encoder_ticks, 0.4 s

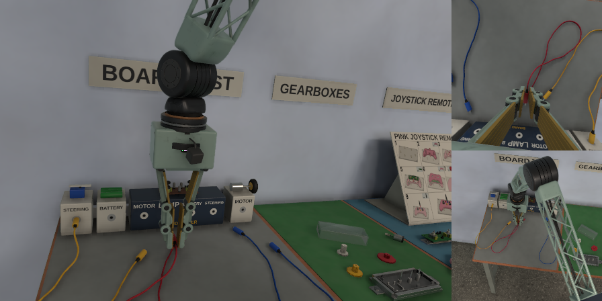R joints 57 48 102 1 30 35, 461 -653 54, 0 0 -100, 100 -3 0, 11. Torso joints 149. Base. Camera 603 -48 416, -35 -90 -25, -94 34 11
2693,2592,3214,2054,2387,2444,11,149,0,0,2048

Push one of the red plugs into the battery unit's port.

2660,2641,3071,2051,2478,2472,0,148,0,0,2048
